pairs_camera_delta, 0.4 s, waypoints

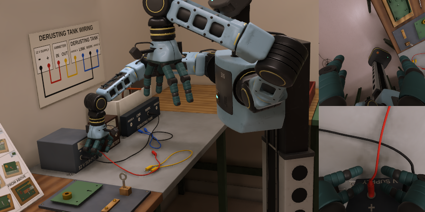R -235 197 1685, 4 96 28, -44 27 -85, 30, tips 19 -23 109, 19 23 109, -19 23 109, -19 -23 109. L 19 -29 1041, 7 96 27, -55 -19 81, 112, tips 19 66 131, 19 -66 131, -19 -66 131, -19 66 131. Base. Camera 664, -7 -96 -27

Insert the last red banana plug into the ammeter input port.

R: position x=+3 y=-13 z=-6 grip=-1 thumb thumb_x=+0 thumb_y=+0 thumb_z=+0 index index_x=+0 index_y=+0 index_z=+0 middle middle_x=+0 middle_y=+0 middle_z=+0 ring ring_x=+0 ring_y=+0 ring_z=+0 | L: position x=+0 y=+0 z=+0 rotation rx=+0.0 ry=+0.0 rz=+0.0 | base forward=+0 left=+0 turn_left=+0.0
